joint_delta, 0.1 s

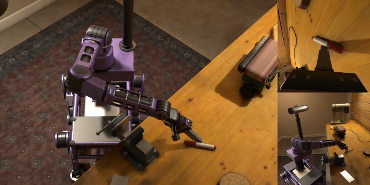R joints -163 -73 -101 99 -76 31 -89, 499 432 17, 15 70 -70, -14 -69 -71, 0. Torso joints 61. Camera 1358 86 1404, -63 6 -78, 4 100 4

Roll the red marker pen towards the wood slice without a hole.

R500499493484526493467501
